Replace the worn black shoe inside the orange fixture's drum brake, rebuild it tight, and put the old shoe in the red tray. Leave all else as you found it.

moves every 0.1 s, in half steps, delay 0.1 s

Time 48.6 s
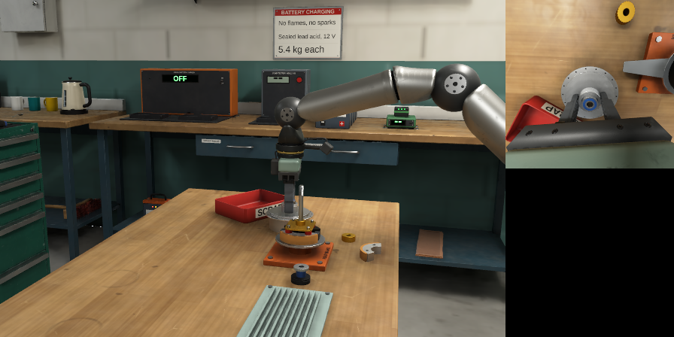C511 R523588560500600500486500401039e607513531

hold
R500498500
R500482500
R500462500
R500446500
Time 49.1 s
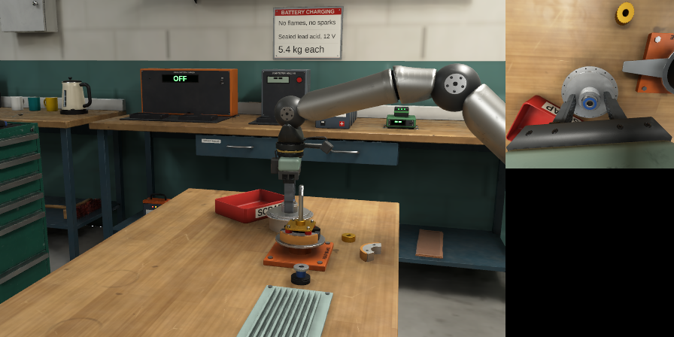C511 R523587560500600500486500401052e607513530

R500444500500500500488
R500474500
R498510500
hold
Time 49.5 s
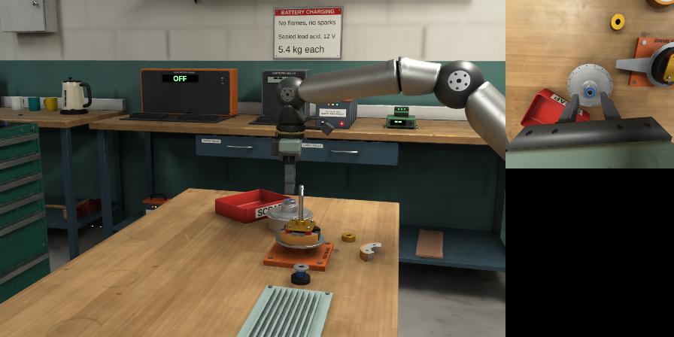C511 R523577560500600500486500401040e608511529

R500506500
hold
hold
hold
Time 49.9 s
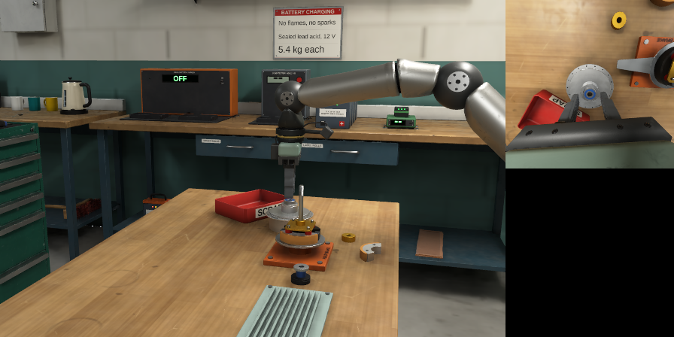C511 R523579560500600500486500401040e608512530

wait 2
R500510500
R500522500
R500522500
R500516500
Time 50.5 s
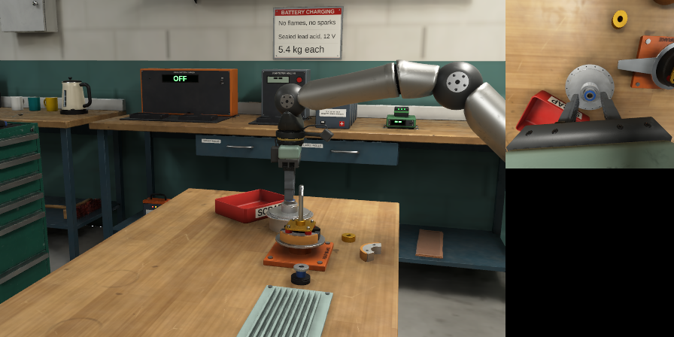C511 R523580560500600500486500401040e607512530

R500508500
hold
hold
R500500500500500500460
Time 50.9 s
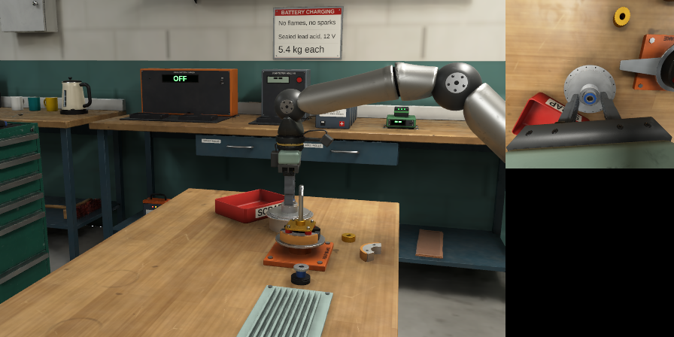C511 R523584560500600500486500401040e607512530

hold
hold
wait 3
R500488500
R504476499
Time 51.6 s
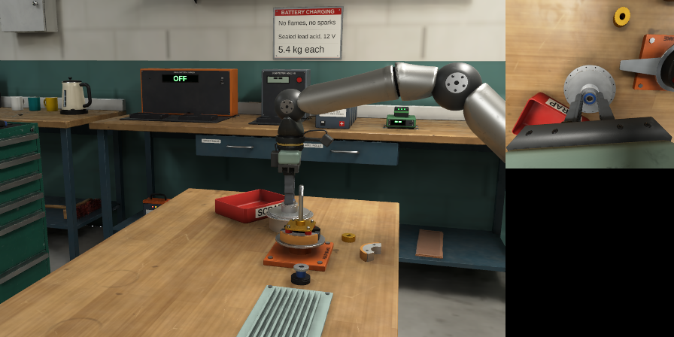C511 R523583560500600500486500401026e607512530

R517472495
R534480489
R559502483
R580526478
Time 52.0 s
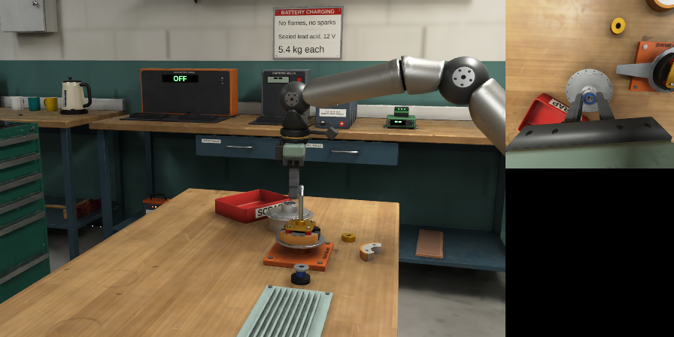C511 R527579558500600500486500401026e611508528

R585544477
R576556479
R557558484
R536554491
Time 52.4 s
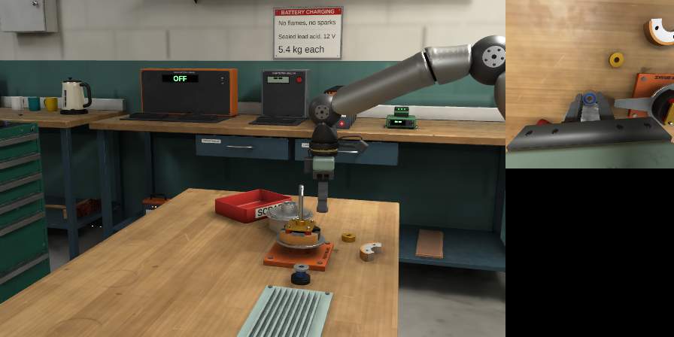C511 R544588553500600500486500401026e624498524

R515542496
R504530499
R500516500
R500504500
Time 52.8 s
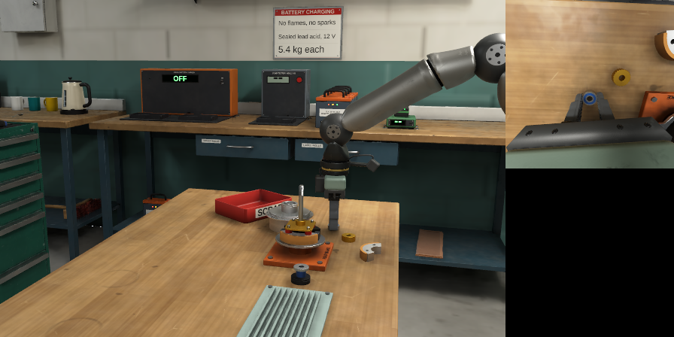C511 R549597552500600500486500401026e624498524

hold
hold
R500500500500500500513
hold
hold
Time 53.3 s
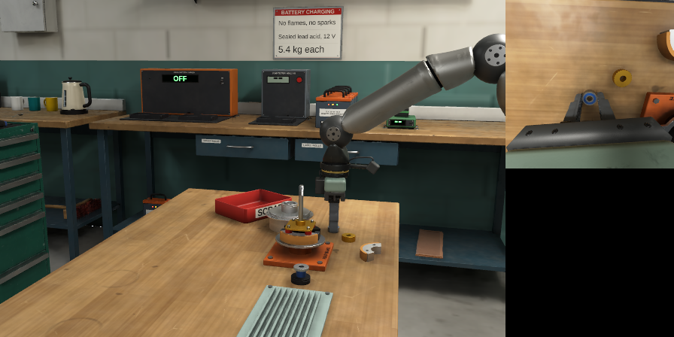C511 R549598552500600500486500401039e624498524

hold
R500496500
R500488500
R497470493
R490448484
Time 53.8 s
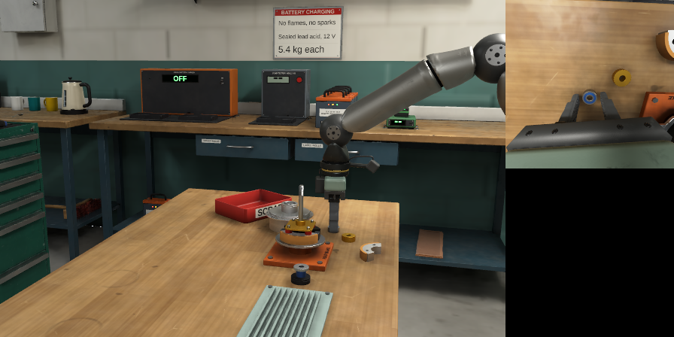C511 R549597552500600500486500401039e624498524

R482432471500502500495
R476426458500504500500
R470424447500506500500
R468426443500506500500
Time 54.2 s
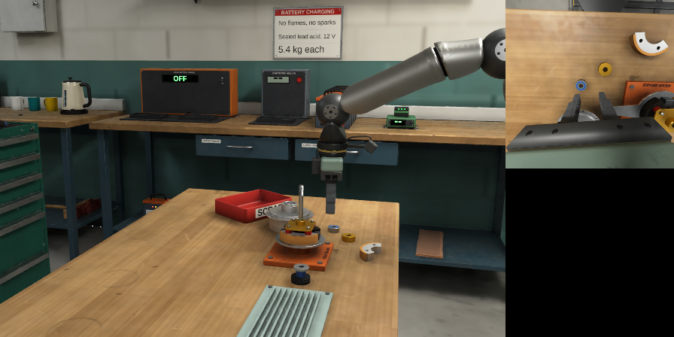C511 R545583546500600500484500401034e626495519

R465432440500508500500
R465434436500508500500
R462438433500508500500
R460442431500508500500
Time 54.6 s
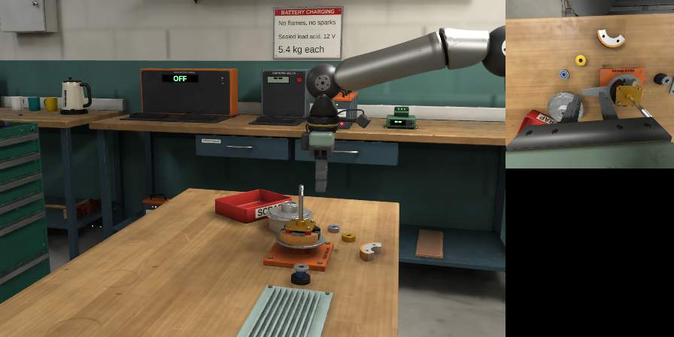C511 R537567532500600500479500402034e625494514

R460452431500506500500
R464466434500504500500
R470490445
R478518460
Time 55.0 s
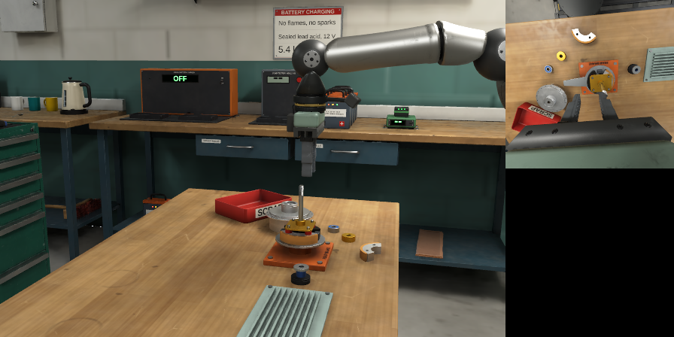C511 R529556517500600500474501403034e619496509

R487546480e487510506
R495572493
R498582500498502500500
R500574500
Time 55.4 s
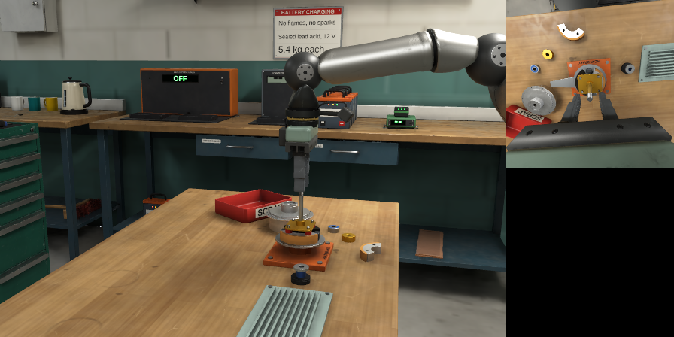C511 R525563512500600501474501403034e615498509

R500558500
R500542500
R500528500
R502516500
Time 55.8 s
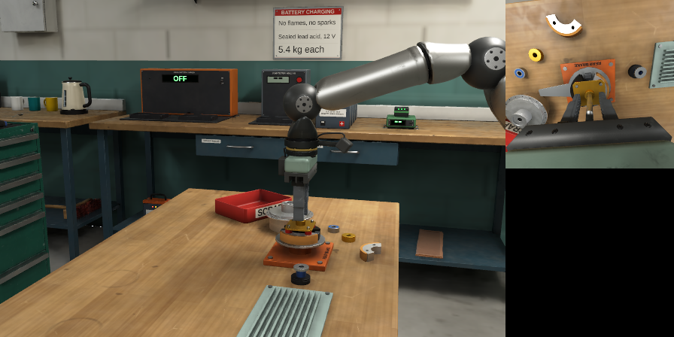C511 R525579512500600500473500404034e613500510

R500510500
hold
hold
R500498500500500500466
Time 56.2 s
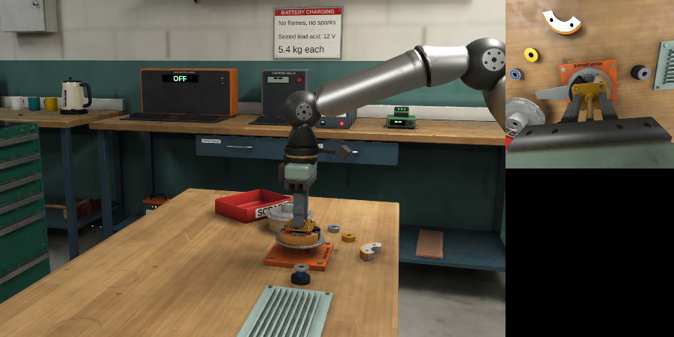C511 R525582512500600500473500404034e613500511

hold
hold
hold
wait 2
R500482500
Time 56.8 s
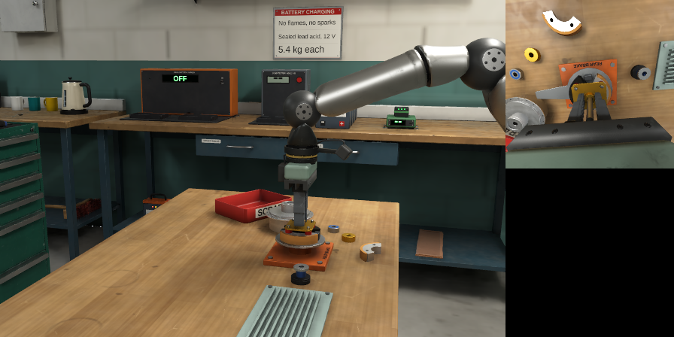C511 R525582512500600500473500404019e613500511

R500460500
R500438498
R500424500
R500418500
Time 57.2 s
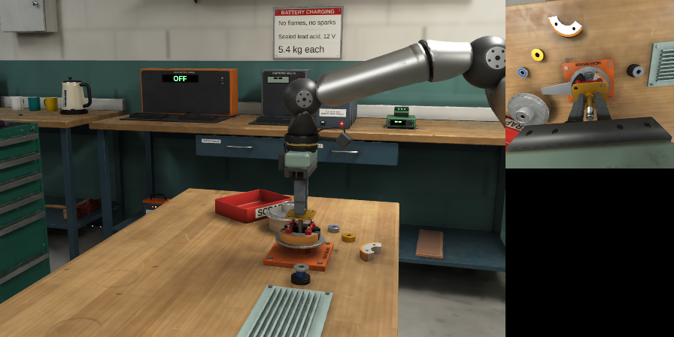C511 R525574512500600500473500404019e614499510

R502420500
R511438510
R525462522
R543490539
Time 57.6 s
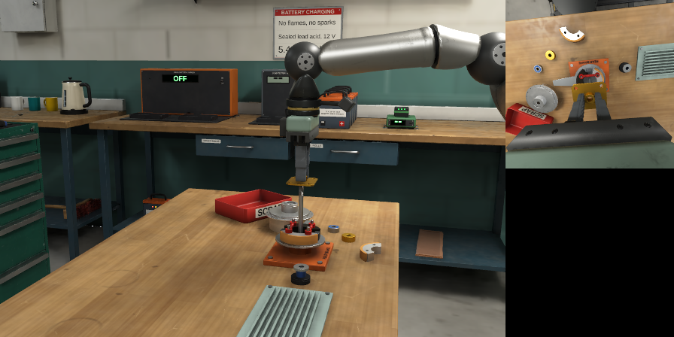C511 R526557512500600500473500404019e616498509

R559514552
R566532561
R568542561
R566548559
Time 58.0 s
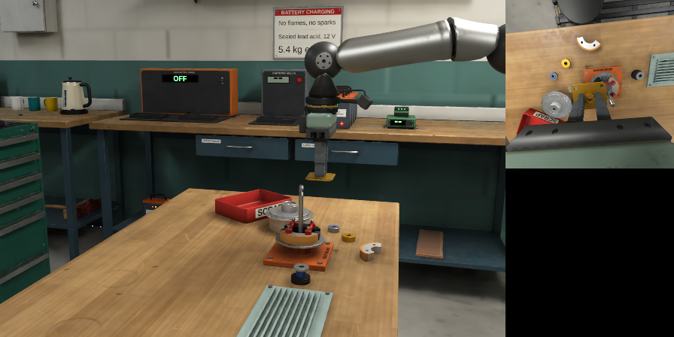C511 R538559523500600500473500404019e627492510

R564552558
R562554556
R563556554
R561560554
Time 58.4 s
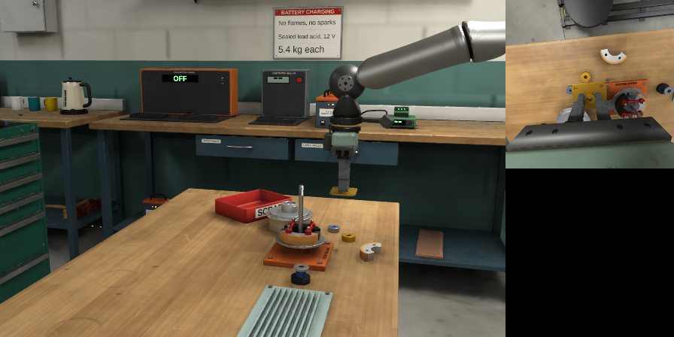C511 R553571536500600500473500404019e636489510

R559562553
R555564551
R550564546
R539558534
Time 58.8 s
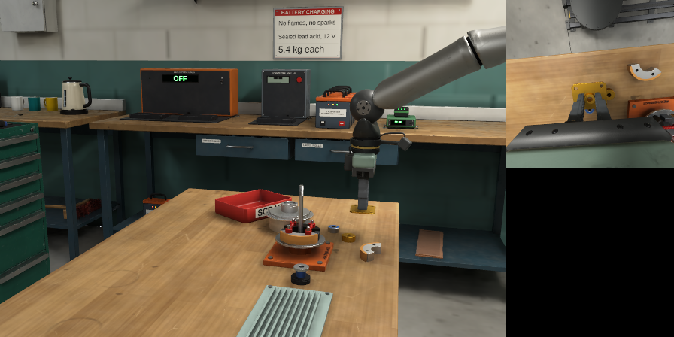C511 R566585547500600499473500404019e640488512

R527550522
R513538510
R503528505
R500514500
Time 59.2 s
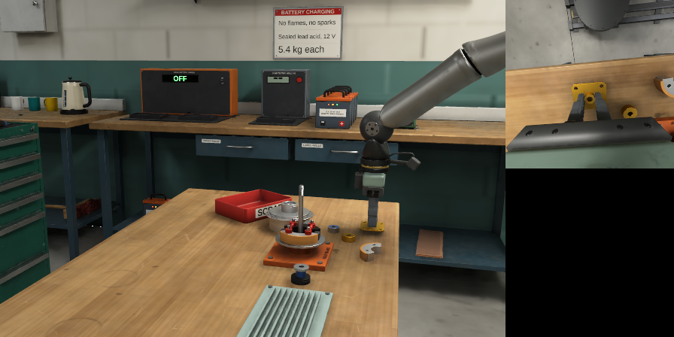C511 R572596553500600499473500404019e639489515

hold
hold
hold
R500500500500500500513
hold
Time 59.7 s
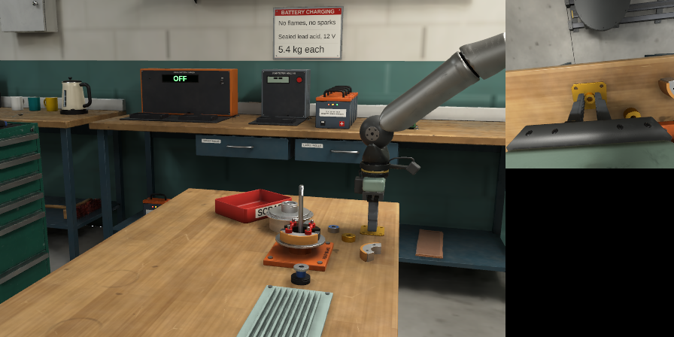C511 R572598553500600500473500404019e638490516

hold
hold
R500494500
R500486500
